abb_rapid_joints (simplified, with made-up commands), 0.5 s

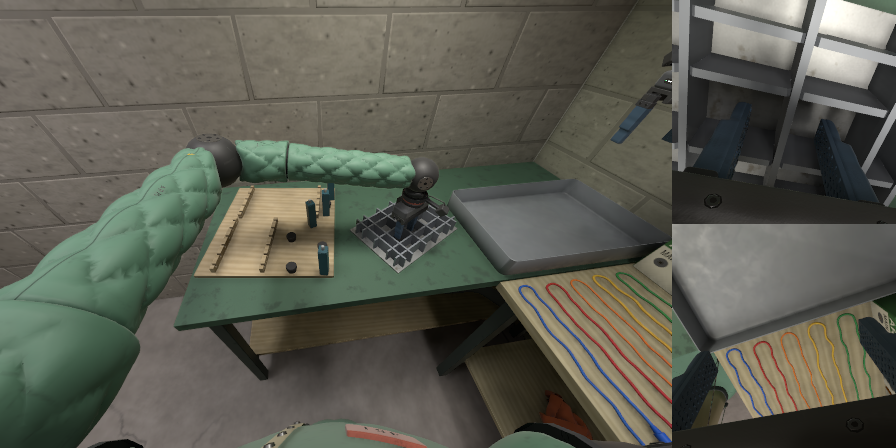R joints -3 108 9 97 108 -93 10, 624 -714 350, 0 0 -100, 0 -100 0, 110. L joints 86 5 -97 95 85 -83 -54, 655 -244 36, 0 0 -100, -58 81 0, 50. Torso joints 604. Base. Head -2 43. Camera 144 -10 567, 72 -2 -69, -3 -100 -1
T_ROB_R: MoveAbsJ [-3.2,108.1,9.4,97.0,108.4,-93.2,9.5], v10, fine, tool0;
T_ROB_R: g_MoveTo 110.0;
T_ROB_L: MoveAbsJ [86.5,5.4,-97.2,95.0,85.4,-82.7,-54.4], v10, fine, tool0;
T_ROB_L: g_MoveTo 50.3;
Set_torso [603.9];
Set_base [0.0,0.0,0.0];
Set_head [-1.7,43.5];

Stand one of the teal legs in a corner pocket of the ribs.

T_ROB_R: MoveAbsJ [-3.2,108.1,9.4,97.0,108.3,-93.1,9.6], v10, fine, tool0;
T_ROB_L: MoveAbsJ [88.8,6.7,-94.7,96.3,87.8,-85.2,-52.4], v100, fine, tool0;
Set_torso [605.1];
